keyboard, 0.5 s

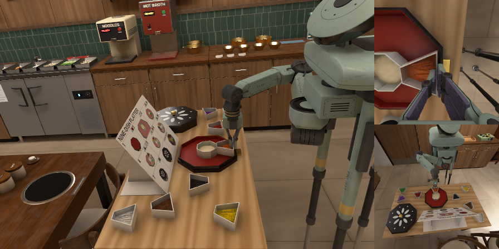R 142 675 1064, -1 100 0, 100 1 -9, 3. Base. Camera 731, -5 46 89, 99 10 0

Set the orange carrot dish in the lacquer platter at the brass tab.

> f6 x2
